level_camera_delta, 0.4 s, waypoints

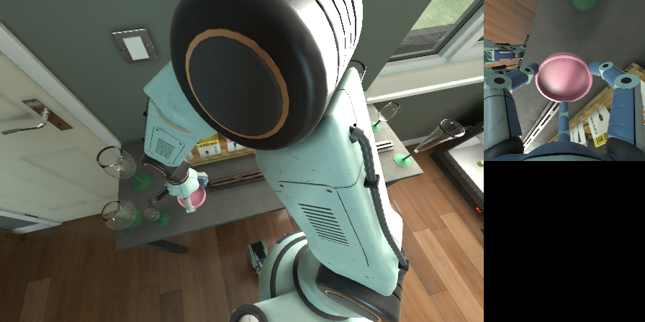R -169 621 205, 0 100 -1, -24 1 97, 85, tips 0 -51 147, 44 24 147, -44 24 147. Base. Head -14 62. Camera 717, 0 88 47, 100 0 0

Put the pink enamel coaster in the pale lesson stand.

R557430636500500500485t500514498i478489496m522489496 B500500500 E501500
